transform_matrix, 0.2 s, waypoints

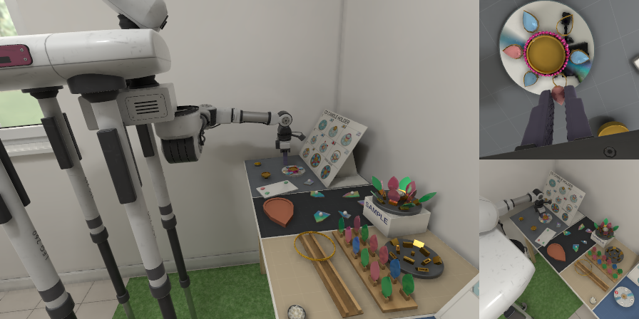R 699 348 62, 3 3 -100, -33 -94 -4, 14. Base. Camera 299 -702 546, 14 91 -38, 98 -19 -9
matrix: 0.944 -0.329 0.032 0.699 -0.330 -0.943 0.031 0.348 0.020 -0.040 -0.999 0.062; gripper: 0.014
base: 0.000 0.000 0.000

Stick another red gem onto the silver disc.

matrix: 0.987 -0.161 0.002 0.698 -0.161 -0.987 0.010 0.349 0.001 -0.010 -1.000 0.049; gripper: 0.000
